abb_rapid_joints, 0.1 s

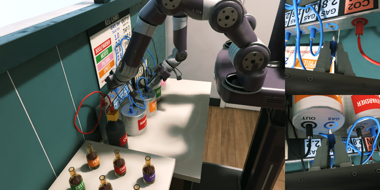R joints -21 36 34 111 -5 -46 1, 468 -19 191, 63 30 -71, -42 91 1, 15. L joints 10 35 23 94 -72 -32 35, 591 171 274, 61 -40 -68, 56 83 2, 14. Torso joints 807. Base. Camera 170 891 740, 30 -79 -54, -95 -31 -7
T_ROB_R: MoveAbsJ [-20.9,35.5,34.3,111.2,-4.6,-45.9,0.6], vmax, fine, tool0;
T_ROB_R: g_MoveTo 14.6;
T_ROB_L: MoveAbsJ [10.3,35.2,23.4,94.3,-72.2,-32.1,34.8], vmax, fine, tool0;
T_ROB_L: g_MoveTo 14.0;
Set_torso [807.2];
Set_base [0.0,0.0,0.0];

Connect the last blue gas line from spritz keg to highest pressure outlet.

T_ROB_R: MoveAbsJ [-22.2,38.4,33.3,106.5,-2.3,-45.6,-0.2], vmax, fine, tool0;
T_ROB_R: g_MoveTo 0.3;
T_ROB_L: MoveAbsJ [7.8,39.9,23.1,89.3,-69.9,-32.1,34.7], vmax, fine, tool0;
T_ROB_L: g_MoveTo 0.2;
Set_base [0.1,0.0,0.0];
